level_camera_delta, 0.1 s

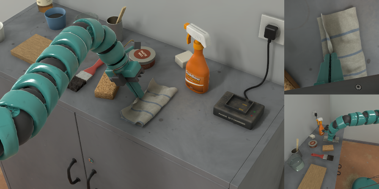R -49 990 1131, 42 91 -4, 78 -38 -50, 2. Camera 1015, -3 66 75, 100 4 0

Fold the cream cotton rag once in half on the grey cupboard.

R498498501501500501512
